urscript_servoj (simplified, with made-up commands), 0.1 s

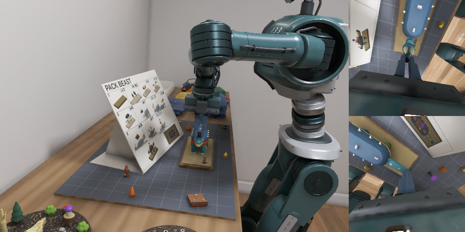R joints 86 38 -106 126 -104 77 43, 326 -113 110, 0 0 -100, 74 -68 0, 0. L joints 94 38 -111 128 -100 73 1, 324 119 127, 0 0 -100, -100 -1 0, 11. Torso joints 460. Base. Camera 281 1112 461, 12 -95 -28, -99 -15 7
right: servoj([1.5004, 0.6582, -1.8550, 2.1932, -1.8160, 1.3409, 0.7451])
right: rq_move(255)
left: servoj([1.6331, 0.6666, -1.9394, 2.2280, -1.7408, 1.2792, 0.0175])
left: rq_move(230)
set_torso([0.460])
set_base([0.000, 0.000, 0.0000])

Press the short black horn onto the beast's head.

left: servoj([1.6246, 0.6707, -1.9411, 2.2215, -1.7457, 1.2688, 0.0085])
left: rq_move(255)
set_base([0.000, 0.000, -0.0001])
